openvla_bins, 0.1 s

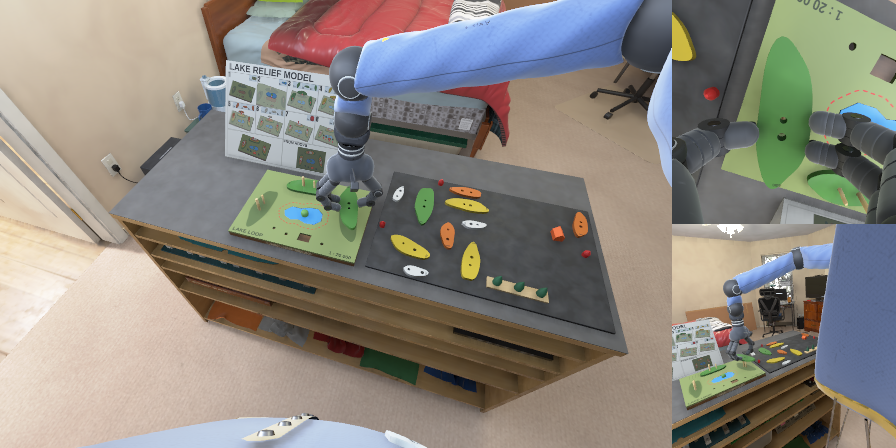R 34 -51 852, 0 62 78, -100 2 -2, 43, tips 0 -34 160, 15 31 160, -15 31 161. Base. Camera 717, 0 -62 -78

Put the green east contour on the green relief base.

128 129 130 131 128 128 47 128 128 128 128 128 128 128 128 128 128 128 128
